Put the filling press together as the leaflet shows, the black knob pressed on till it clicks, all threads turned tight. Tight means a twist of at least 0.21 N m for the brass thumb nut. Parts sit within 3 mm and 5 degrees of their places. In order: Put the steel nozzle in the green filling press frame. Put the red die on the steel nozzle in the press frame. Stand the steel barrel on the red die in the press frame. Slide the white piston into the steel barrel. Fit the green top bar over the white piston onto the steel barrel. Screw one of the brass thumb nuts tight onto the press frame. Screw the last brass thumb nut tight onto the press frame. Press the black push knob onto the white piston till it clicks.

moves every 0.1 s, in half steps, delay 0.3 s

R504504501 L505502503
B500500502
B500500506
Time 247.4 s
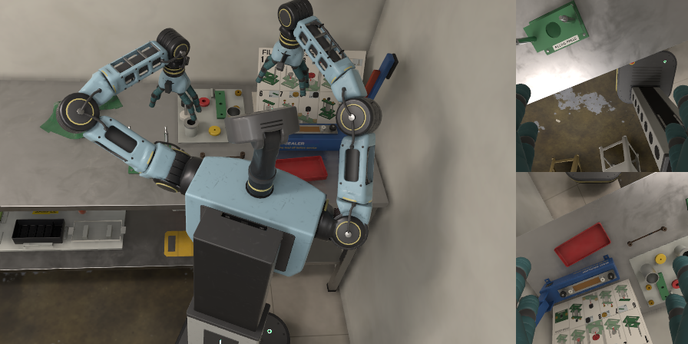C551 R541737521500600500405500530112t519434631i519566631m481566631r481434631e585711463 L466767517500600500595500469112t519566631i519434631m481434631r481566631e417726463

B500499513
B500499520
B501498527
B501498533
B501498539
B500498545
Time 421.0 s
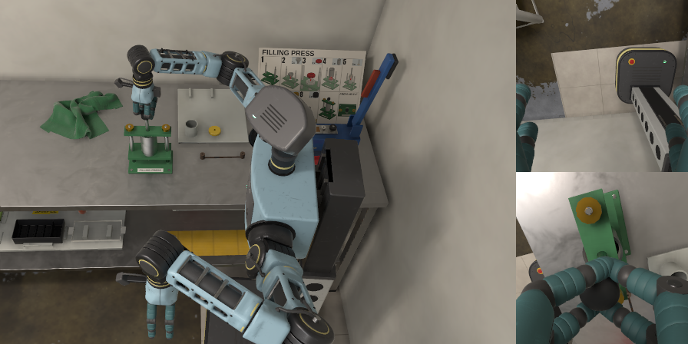C551 R438802541500600500516500599000t521503624i519507629m481503628r481493628e506771568 L477767363500600500501500600112t519566631i519434631m481434631r481566631e545727331

R504540499
R504536499
R503526501500500500500
R503518501
hold
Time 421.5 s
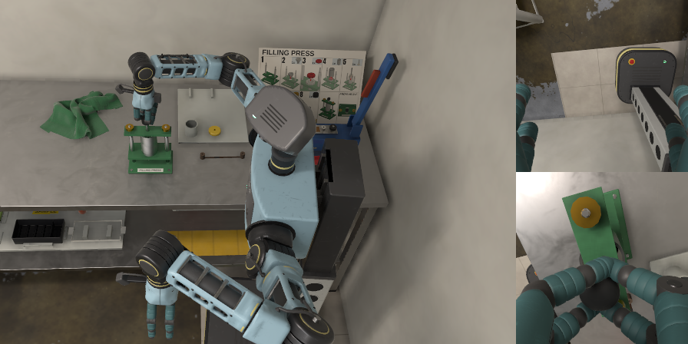C551 R438810541500600500516500599000t521503624i519507629m481503628r481493628e508773569 L477767363500600500501500600112t519566631i519434631m481434631r481566631e545727331

hold
hold
R500510500t497513491i500465472r500535473
Rt498506496i500475482m500478484r500526483
Rt498489504i500497497m500501498r500503497
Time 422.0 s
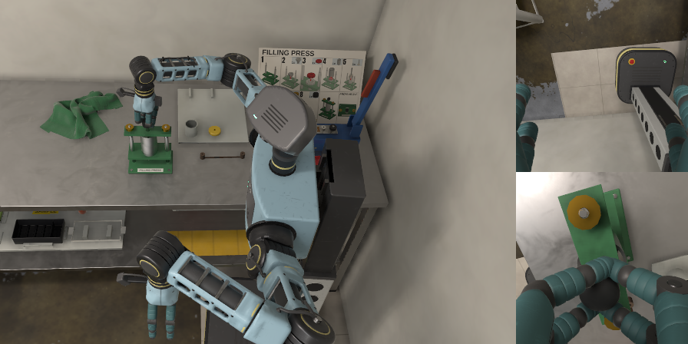C551 R439812541499600500516500599000t521503624i519507629m481503628r481493628e508773569 L477767362500600500501500600112t519566631i519434631m481434631r481566631e545727331

Rt498475507i500515502m500518503r500485502
Rt498474507i500519503m500522504r500482503
Rt498474506i500521503m500524504r500480504
Rt497481503i500510502m500513502r500485503
Rt499496500i500503500m500503500r500496500
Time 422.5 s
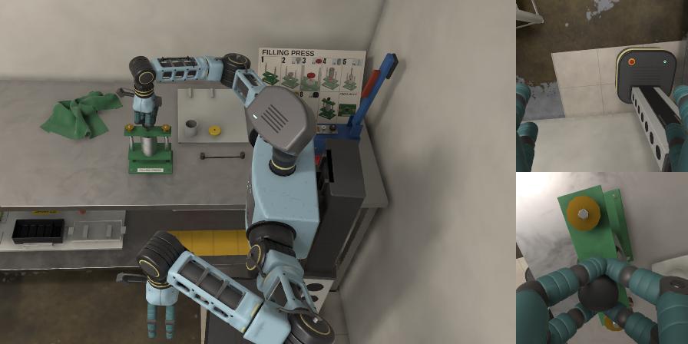C551 R438812541500600500516500599012t521488629i519516630m481515629r481484629e508773569 L477767363500600500501500600112t519566631i519434631m481434631r481566631e545727331

R504498499t500502500i500499500m500498500r500502500
R504490501
R503476501t500503500
R496450501
R490426501t500495500i500506500m500506500r500494500
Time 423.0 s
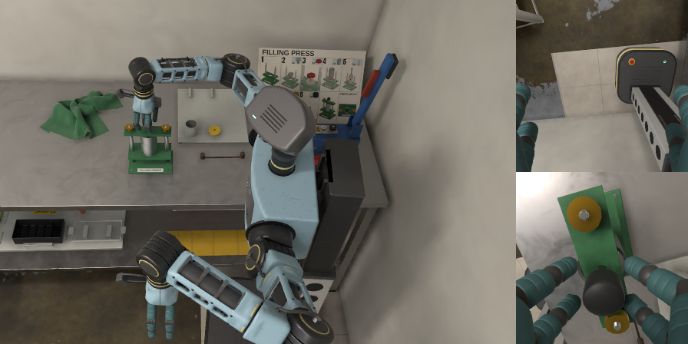C551 R438812541500600500516500599034t519475631i519525631m481525631r481475631e508773569 L477767363500600500501500600112t519566631i519434631m481434631r481566631e545727331

R480408502t500486500i500514500m500514500r500486500e462474485
R472406504i500513500e454464481
R476422503e464462484
R488446502e476472489
R498472501e488480495
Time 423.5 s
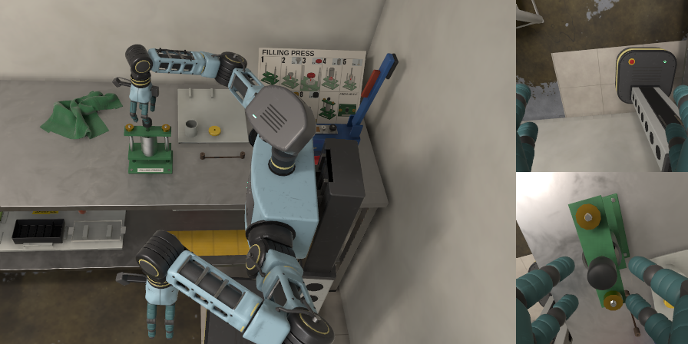C551 R435797542500600500515500599054t519465632i519534631m481534631r481466631e503769567 L477767363500600500501500600112t519566631i519434631m481434631r481566631e545727331

R503488501e495492497
hold
hold
hold
hold
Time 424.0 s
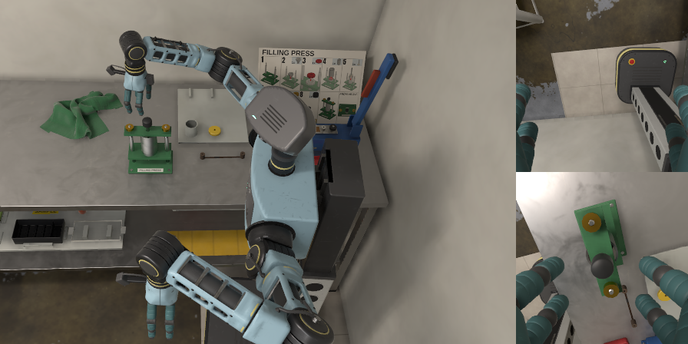C551 R434790542500600500516500599060t519462631i519538631m481538631r481462631e500765566 L477767363500600500501500600112t519566631i519434631m481434631r481566631e545727331

hold
hold
hold
hold
R502502499
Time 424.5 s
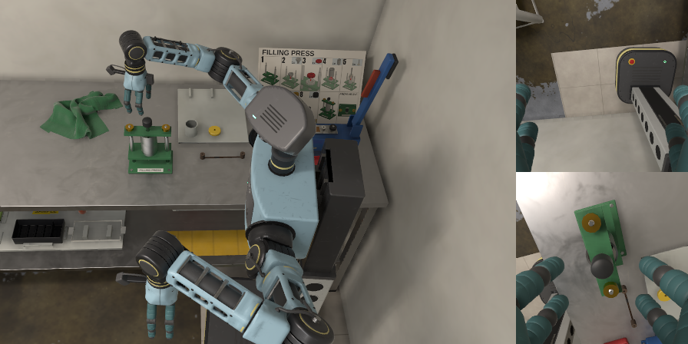C551 R433790542500600500516500599060t519462631i519538631m481538631r481462631e500766566 L477767363500600500501500600112t519566631i519434631m481434631r481566631e545727331

hold
hold
hold
hold
hold
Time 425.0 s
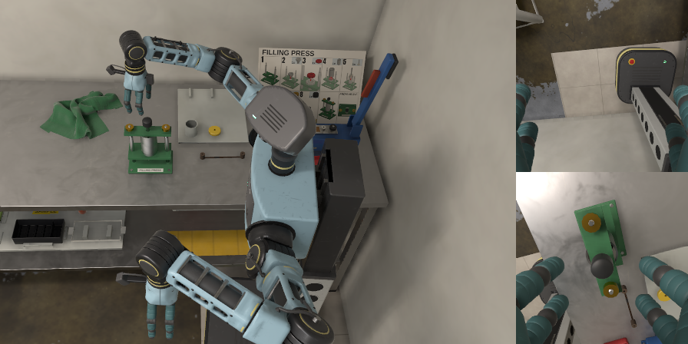C551 R433790542500600500516500599060t519462631i519538631m481538631r481462631e500766566 L477767363500600500501500600112t519566631i519434631m481434631r481566631e545727331

done
